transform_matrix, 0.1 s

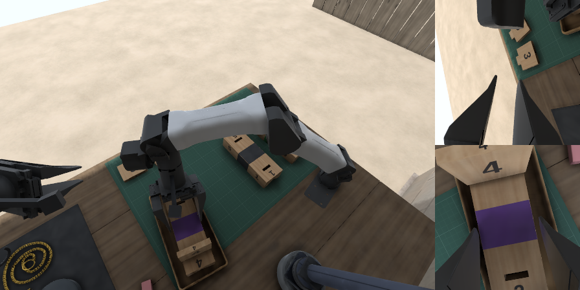R 280 104 886, -42 26 -87, 45 89 5, 75. L 455 207 1048, 29 -71 -64, -41 51 -75, 26. Camera 132 173 1429, 37 -44 -82, -74 -67 3
right matrix: -0.789 0.447 -0.421 0.280 0.368 0.893 0.259 0.104 0.491 0.049 -0.870 0.886; gripper: 0.075
left matrix: -0.862 -0.415 0.291 0.455 -0.485 0.512 -0.709 0.207 0.145 -0.752 -0.642 1.048; gripper: 0.026

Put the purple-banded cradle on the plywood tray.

right matrix: -0.792 0.467 -0.393 0.288 0.368 0.879 0.304 0.101 0.488 0.096 -0.868 0.917
left matrix: -0.862 -0.415 0.290 0.455 -0.484 0.511 -0.710 0.207 0.147 -0.753 -0.641 1.048
